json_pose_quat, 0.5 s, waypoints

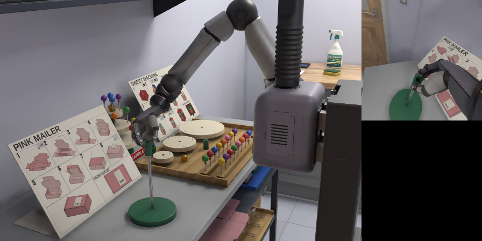R 427 88 235, -32 41 -85, 79 61 0, 15, tips 12 23 104, 20 51 105, 5 51 105, -9 36 47. Base. Camera -163 1025 676, 43 -84 -32, -90 -44 -3
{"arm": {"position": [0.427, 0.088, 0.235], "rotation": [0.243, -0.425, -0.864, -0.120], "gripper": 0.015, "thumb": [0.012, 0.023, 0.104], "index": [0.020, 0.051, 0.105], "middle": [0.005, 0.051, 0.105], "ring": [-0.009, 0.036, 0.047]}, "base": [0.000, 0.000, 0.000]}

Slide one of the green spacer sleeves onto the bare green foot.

{"arm": {"position": [0.426, 0.088, 0.107], "rotation": [0.244, -0.425, -0.863, -0.120], "gripper": 0.000, "thumb": [0.014, 0.033, 0.102], "index": [0.019, 0.045, 0.103], "middle": [0.005, 0.047, 0.103], "ring": [-0.009, 0.037, 0.047]}}
